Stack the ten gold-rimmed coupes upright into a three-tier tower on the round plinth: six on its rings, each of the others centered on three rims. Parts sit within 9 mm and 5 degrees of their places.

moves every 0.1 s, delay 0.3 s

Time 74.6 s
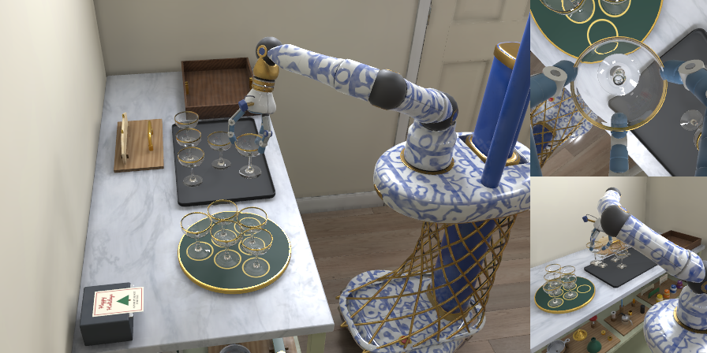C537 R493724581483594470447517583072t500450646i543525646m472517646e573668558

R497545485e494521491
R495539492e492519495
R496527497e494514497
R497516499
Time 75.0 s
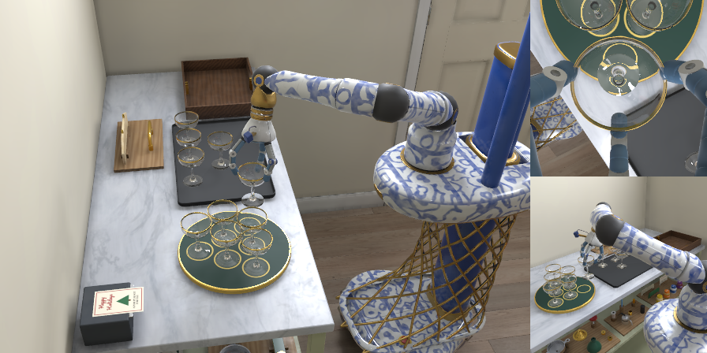C537 R494740568488594467434517573072t500450646i543525646m472517646e574674553

R499507500i487492498m509495497
hold
hold
hold
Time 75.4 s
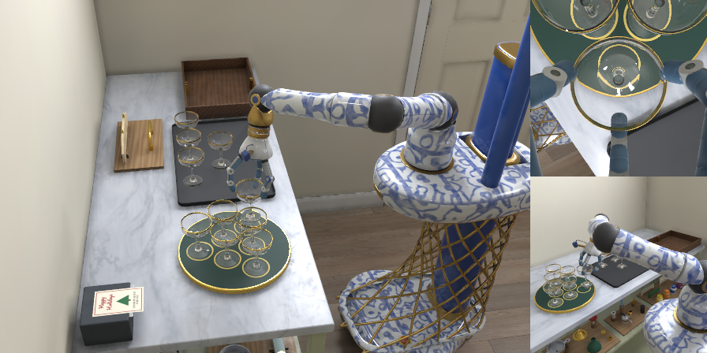C537 R492750567488594467434517573072t500450646i543525646m472517646e572680551

hold
R499501498
R498504495
R496508493
R496510493
R497510496499500500500
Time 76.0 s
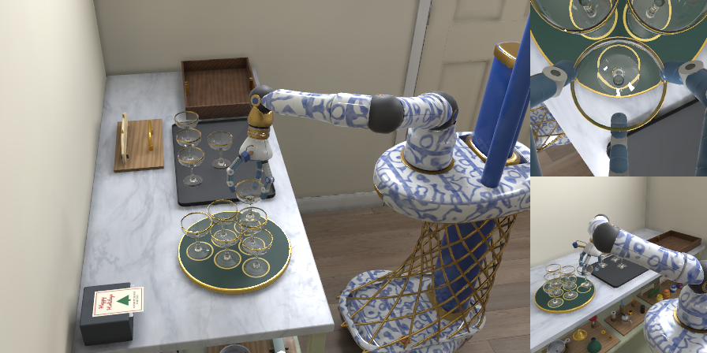C537 R492751567488594467434517574072t500450646i543525646m472517646e572680551

R499507499
hold
hold
hold
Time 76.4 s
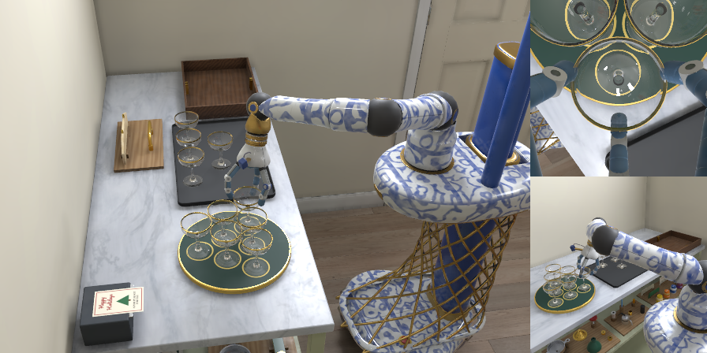C537 R490755564488594467434517573072t500450646i543525646m472517646e571683551

R500500500t500507499i491493499m507496498
Rt500502500i497498500m502499500
Rt500499500i501500500m499500500
Rt500499500i501501500m499501500
Rt500498500i501501500m499501500
Rt500498500i502501500m498501500
Rt500495500i505502500m494504500
Rt500493500i507503500m486508500
Rt500496500i504502500m483509500
Rt500499500i501500500
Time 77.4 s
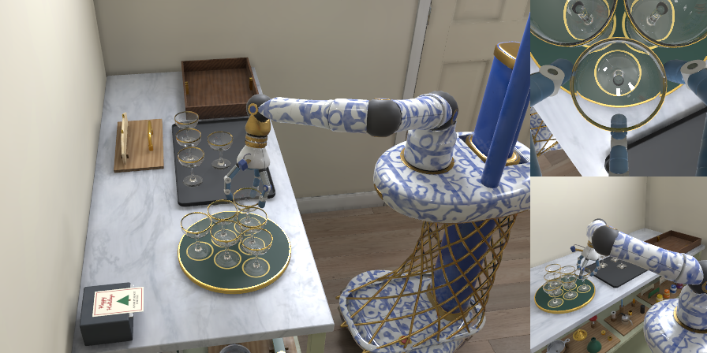C537 R490756564488593467434518573077t500447646i545527646m470518646e571683551

Rt500502500i499499500m493504500
hold
hold
hold
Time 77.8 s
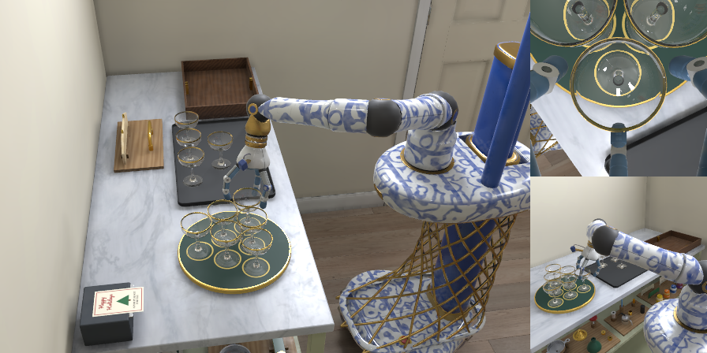C537 R490756564488593467434518573097t500442646i550529646m454526646e571683551

R501495502
R502489504
R503480508e502492502
R504473513e502489504
R502466521501501500500e499484510
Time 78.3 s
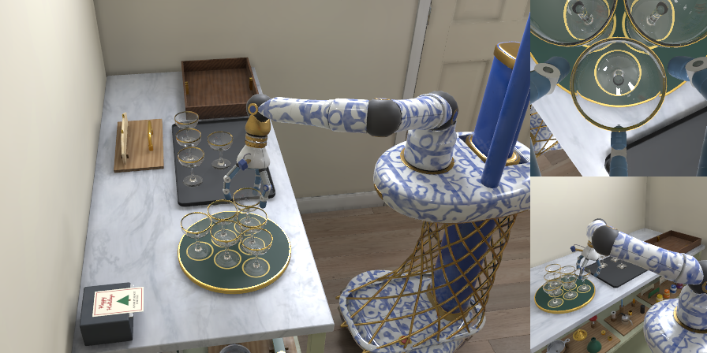C537 R491755564488593467434518573097t500443646i549528646m452528646e571682551

R500464528501503500500e496483514
R497472531500508499500e494488514
R494483531500514499500e494494511
R492491528500517500500e495498507
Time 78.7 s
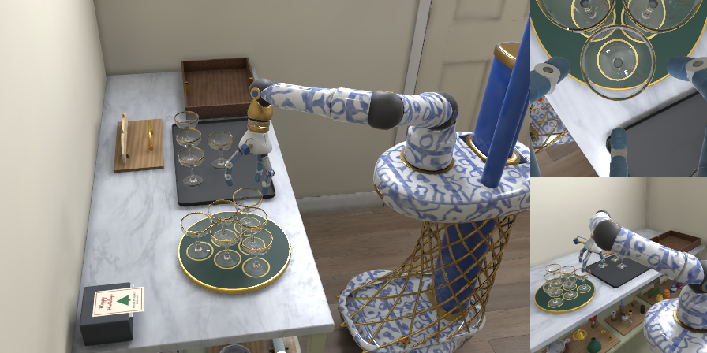C537 R492744570487594467435517574097t500444646i549528646m452528646e571677553

R493496525500518500500
R493499524500519500500
R492500524501519500500
R491502524501519500500
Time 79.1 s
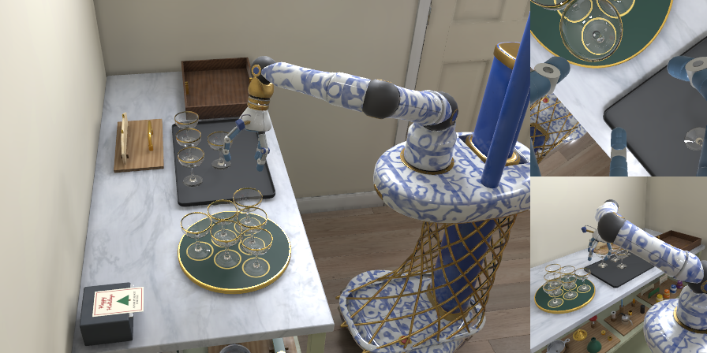C537 R490736582482594469448518584097t500444646i549528646m452528646e569674558

R491503523501519500500e493508502
R491503523500519500500e493509502
R492504522500518500500
R492504523501519500500
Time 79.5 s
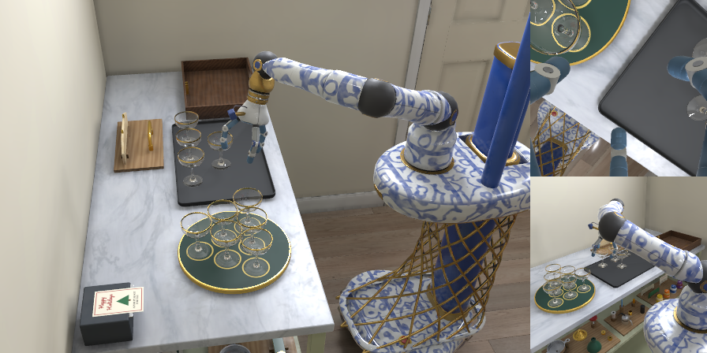C537 R486736592475594476473518595097t500444646i549528646m452528646e567674559

R492504524501519501500
R492504523500518501500
R492504523500519500500e491510504
R492505523501519500500e491512503
